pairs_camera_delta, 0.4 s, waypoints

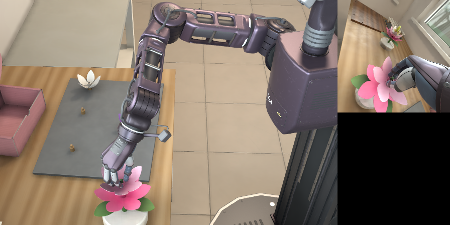R -114 165 1073, 2 76 65, -71 47 -52, 10, tips 13 27 104, 19 49 106, 5 51 105, -9 36 49, -18 34 44. Base. Camera 1003, 0 -73 -68

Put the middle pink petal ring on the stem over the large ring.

position x=+0 y=+22 z=+21 rotation rx=+0.4 ry=-1.3 rz=-1.4 grip=-10 thumb thumb_x=+1 thumb_y=+4 thumb_z=-1 index index_x=-1 index_y=-5 index_z=-2 middle middle_x=+0 middle_y=+0 middle_z=+0 ring ring_x=+0 ring_y=-1 ring_z=+1 little little_x=+0 little_y=+0 little_z=+1 | base forward=+0 left=+0 turn_left=+0.0
